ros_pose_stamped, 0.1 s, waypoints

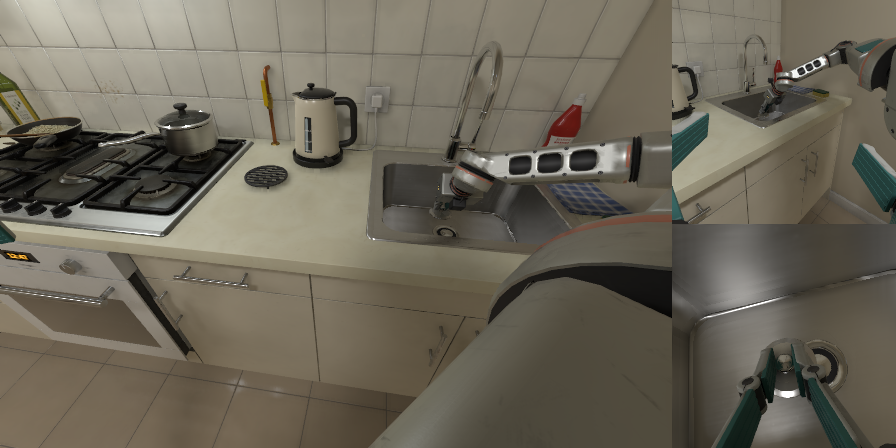R 491 -724 849, 43 -46 -78, -73 -68 0, 18. L 425 93 1143, -6 -100 -7, -98 7 -18, 144. Camera 141 -51 1331, 62 -46 -63, -60 -80 0
right_pose: {position: {x: 0.4908, y: -0.7240, z: 0.8493}, orientation: {x: 0.865, y: -0.375, z: 0.306, w: 0.132}}
right_gripper: {position: 0.0185}
left_pose: {position: {x: 0.4251, y: 0.0929, z: 1.1427}, orientation: {x: 0.452, y: -0.575, z: 0.511, w: 0.452}}
left_gripper: {position: 0.1440}

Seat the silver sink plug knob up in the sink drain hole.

right_pose: {position: {x: 0.4706, y: -0.7502, z: 0.7907}, orientation: {x: 0.875, y: -0.348, z: 0.312, w: 0.125}}
right_gripper: {position: 0.0012}
left_pose: {position: {x: 0.4251, y: 0.0930, z: 1.1428}, orientation: {x: 0.452, y: -0.575, z: 0.512, w: 0.452}}
